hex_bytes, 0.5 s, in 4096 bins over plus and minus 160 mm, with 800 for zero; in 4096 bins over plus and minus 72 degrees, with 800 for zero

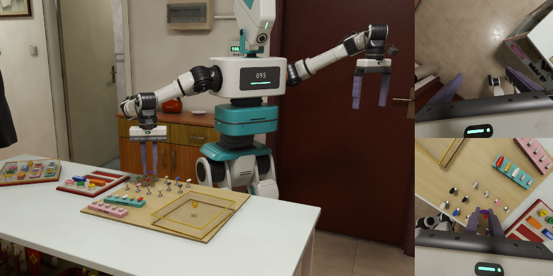R -208 461 1300, 1 100 0, -100 1 -7, 24. L 605 225 1388, 0 100 0, -90 0 -44, 128. Base. Camera 538, 0 25 97, 100 0 0

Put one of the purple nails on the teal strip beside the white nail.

AEEA558017FE800DF7D3F800800800800800800000800800800
